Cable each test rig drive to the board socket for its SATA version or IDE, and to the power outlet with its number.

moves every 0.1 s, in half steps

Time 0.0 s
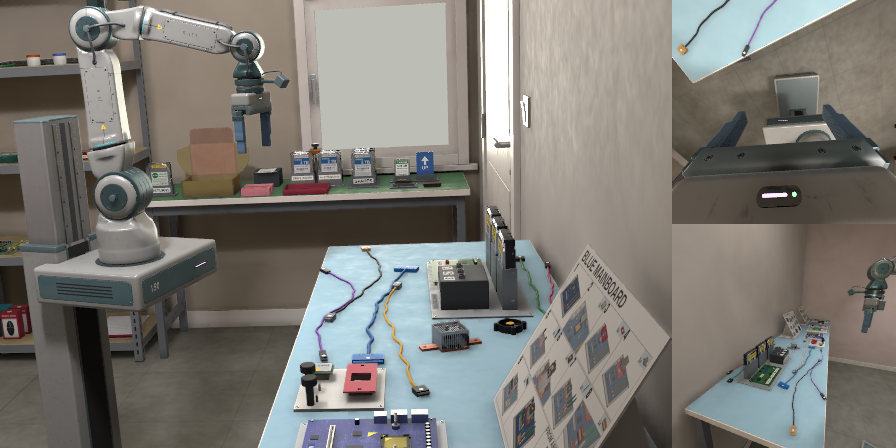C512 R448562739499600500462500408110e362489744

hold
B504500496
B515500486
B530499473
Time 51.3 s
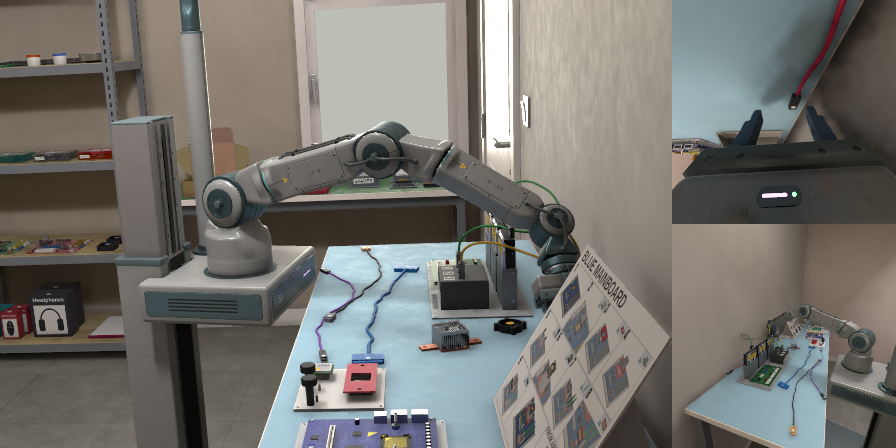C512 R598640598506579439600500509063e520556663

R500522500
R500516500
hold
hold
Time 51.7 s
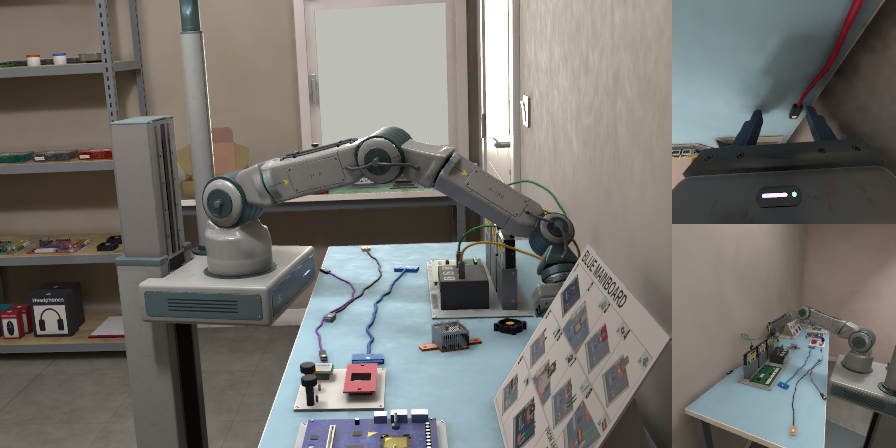C512 R598643598506579438600500509063e521559663

R500500500500500500460
R500500500500500500460
R500500500500500500460
R500500500500500500477
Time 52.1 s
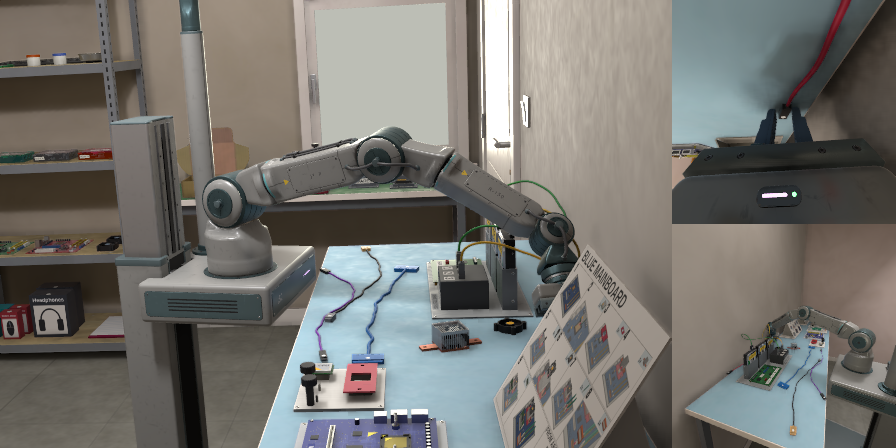C512 R598643598506579438600500509011e521558663

hold
hold
hold
hold
R492478497
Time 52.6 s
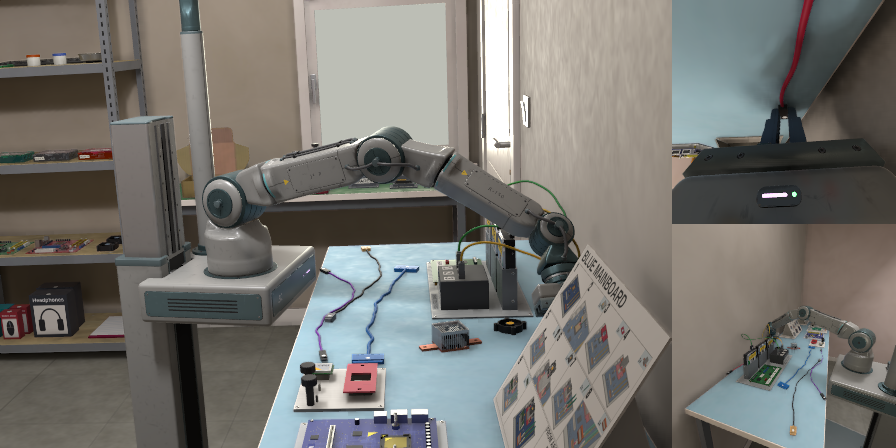C512 R598643598506579438600500509011e521559663

R484452495
R475426488
R468414479
R458400470
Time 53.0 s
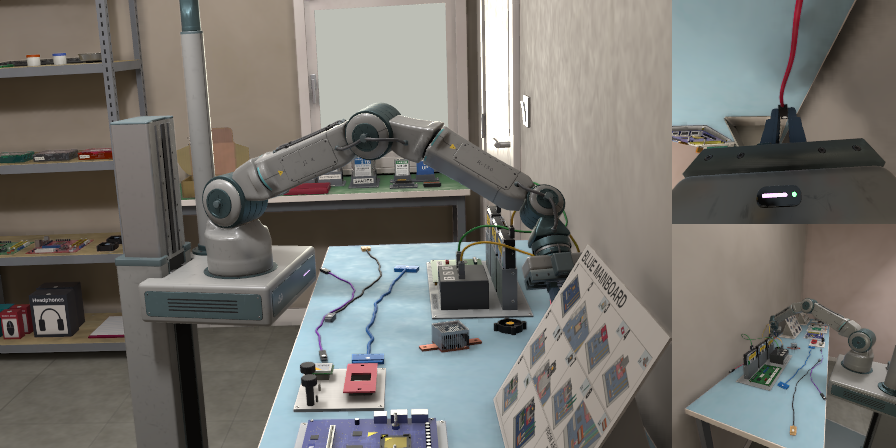C512 R592627595506579438600500510011e516546662

R453392464e447428482
R449390458
R448392454502502500500
R444396449502512500500
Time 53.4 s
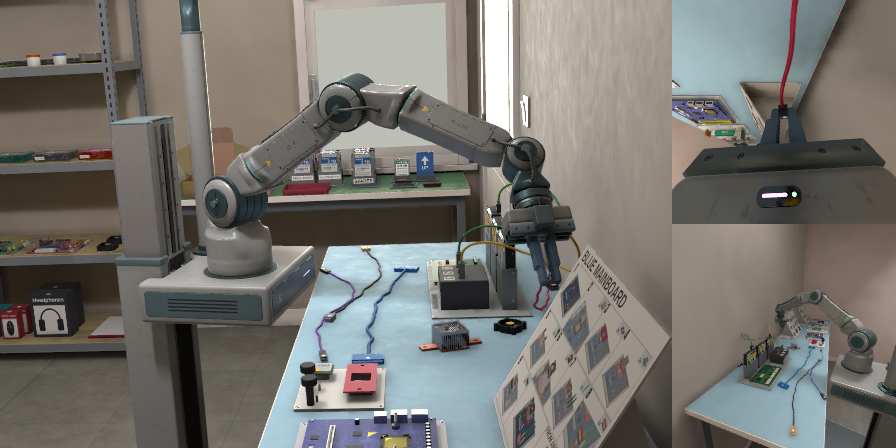C512 R581603585505579439600500508011e504532659

R439402443500522500500
R433414436498532502500
R426422430498540502500
R418436423500544500500
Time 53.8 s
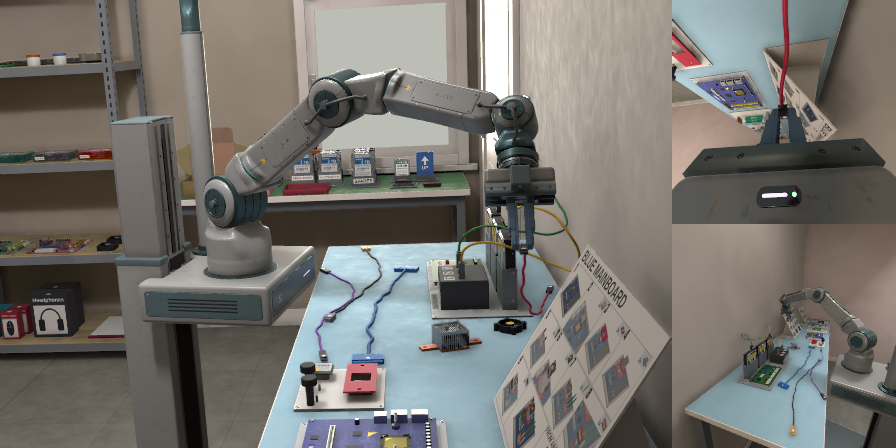C512 R566584571489579439598500483011e499529656

R413454417500544500500
R406484418500542500500
R406516426500542500500
R410552448498542502500
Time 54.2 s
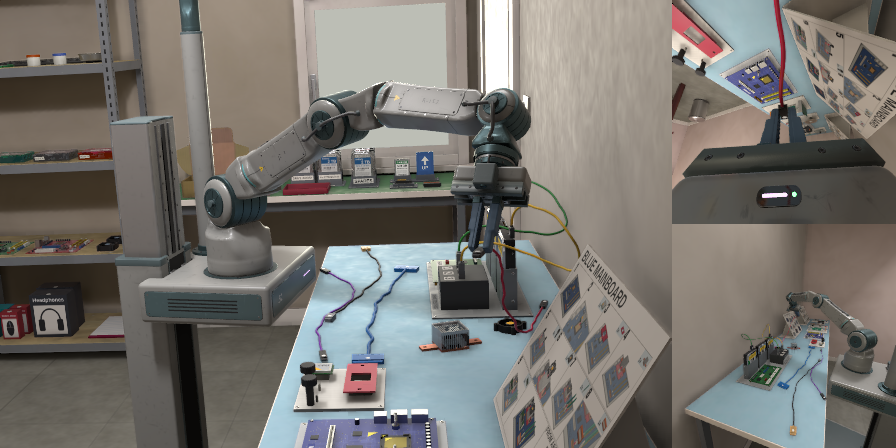C512 R546583554471579446588500452011e498538646

R418584471498542502500
R430604494500544500500
R441614509500542500500
R450620518500532500500
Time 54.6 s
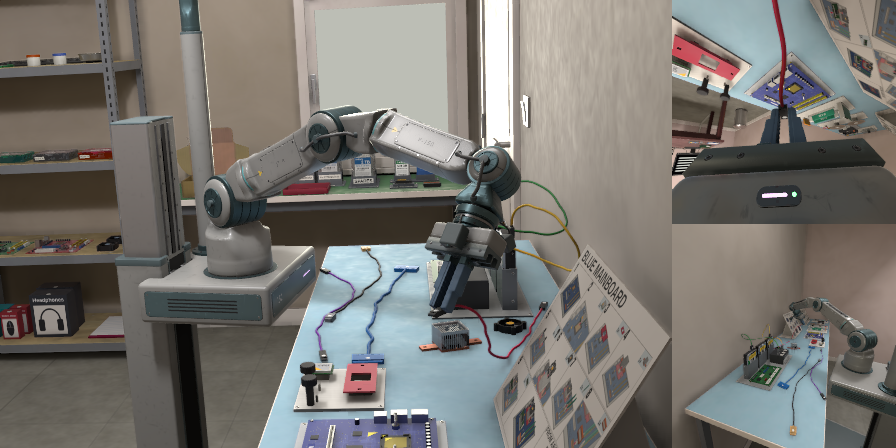C512 R531607553455578457569500428011e498545641

R456616522500522500500e493512487
R458614521
R465612515
R473596514500500500500
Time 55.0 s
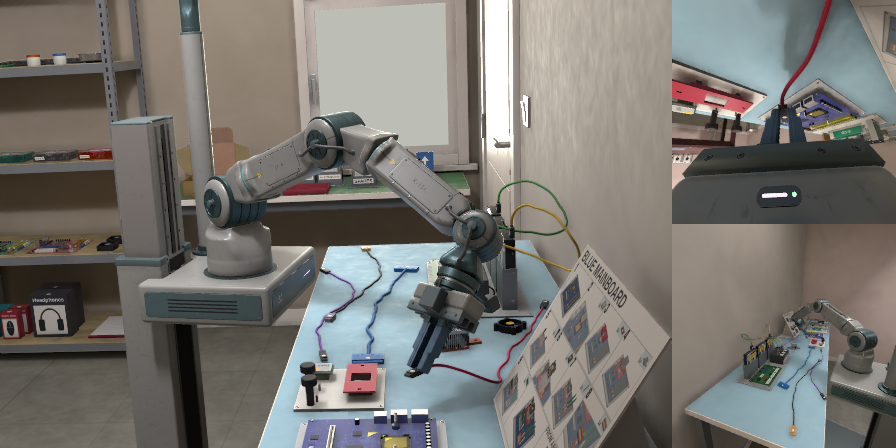C512 R524628557452578460564500423011e497547639

R481578510
R489560507
R494544503
R498522502
